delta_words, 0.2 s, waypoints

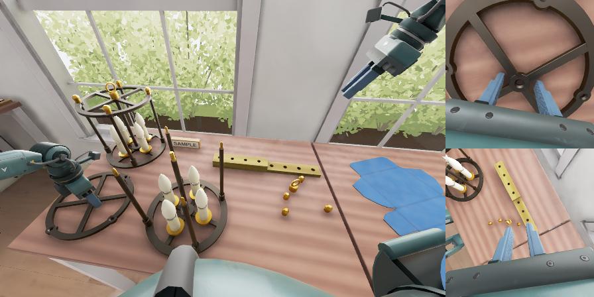R 331 169 425, -38 91 17, 40 0 92, 24. L -450 503 314, 0 100 0, 83 -1 -56, 55. Base. Camera 517, 0 66 75, 100 0 0

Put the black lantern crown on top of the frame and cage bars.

L right 0 close 26 B500500500
